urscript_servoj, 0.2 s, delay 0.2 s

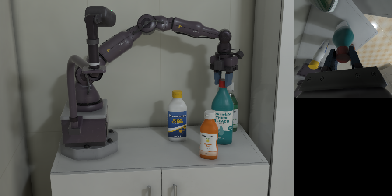R joints -12 51 -26 56 20 77 122, 540 -1 257, 0 0 -100, 75 -66 0, 35. Camera 148 -1629 716, 5 95 -30, 100 -6 -2
servoj([-0.2122, 0.8897, -0.4521, 0.9856, 0.3542, 1.3353, 2.1255])
rq_move(161)

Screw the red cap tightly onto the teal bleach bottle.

servoj([-0.2133, 0.8917, -0.4520, 0.9823, 0.3550, 1.3406, 2.1320])
rq_move(115)
